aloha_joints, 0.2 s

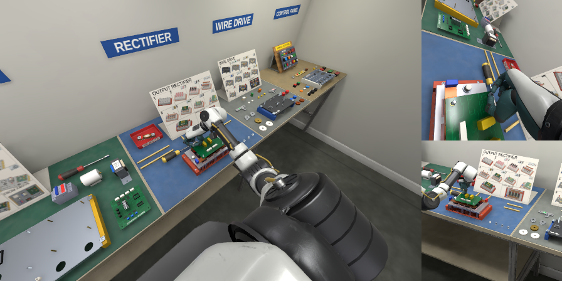R joints 21 29 88 62 -82 -50, 507 -315 85, 5 7 -100, 61 79 8, 1, tips 18 34 107, 19 57 108, 7 44 66, -10 42 59, -22 41 54. Torso joints 447. Base. Head -40 48. Camera 52 -55 699, 51 -43 -74, -64 -77 0
[0.358, 0.513, 1.539, 1.074, -1.433, -0.872, 0.01, 0.018, 0.034, 0.107, 0.019, 0.057, 0.108, 0.007, 0.044, 0.066, -0.010, 0.042, 0.059, -0.022, 0.041, 0.054, 0.447, 0.000, 0.000, 0.000, -0.696, 0.835]

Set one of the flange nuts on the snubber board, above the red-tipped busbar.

[0.358, 0.512, 1.533, 1.073, -1.429, -0.878, 0.00, 0.018, 0.036, 0.106, 0.019, 0.053, 0.106, 0.007, 0.044, 0.066, -0.010, 0.041, 0.060, -0.021, 0.041, 0.054, 0.447, 0.000, 0.000, 0.000, -0.697, 0.835]
